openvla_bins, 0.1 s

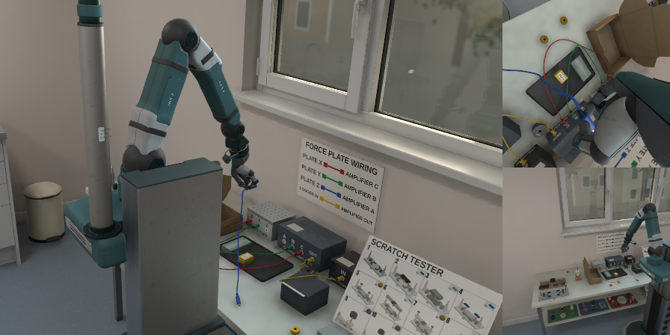R 8 71 1679, 62 78 11, -46 24 85, 2, tips 17 34 106, 19 58 108, 7 45 63. Base. Camera 1012, 6 -93 -36

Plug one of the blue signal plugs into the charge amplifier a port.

126 129 139 130 124 125 0 128 128 128 128 128 128 128 128 128 128 128 128
